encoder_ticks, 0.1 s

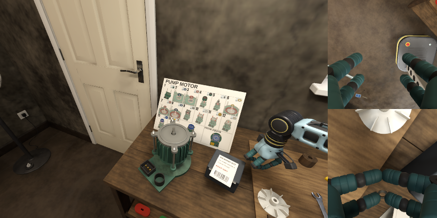R joints 89 100 -98 110 87 -81 -72, 351 -483 74, -1 0 -100, 13 99 0, 0, tips 18 -7 108, 19 7 108, -19 10 109, -19 -10 109. L joints 129 102 -101 128 -79 115 -60, 303 400 241, 0 0 -100, 0 -100 0, 56, tips 19 36 131, 19 -36 131, -19 -37 131, -19 36 131. Torso joints 619. Base. Head -17 34. Camera 136 -26 578, 79 -24 -57, -29 -96 0
3057,3184,931,3303,3037,1122,1227,0,18,-7,108,19,7,108,-19,10,109,-19,-10,109,3513,3206,897,3504,1153,3361,1362,56,19,36,131,19,-36,131,-19,-37,131,-19,36,131,619,0,0,2048,1855,2439

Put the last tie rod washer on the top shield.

3066,3133,954,3297,3051,1093,1420,0,18,-6,108,19,6,108,-19,9,108,-19,-8,107,3513,3206,897,3504,1153,3361,1362,56,19,36,131,19,-37,131,-19,-37,131,-19,36,131,619,0,0,2048,1854,2439
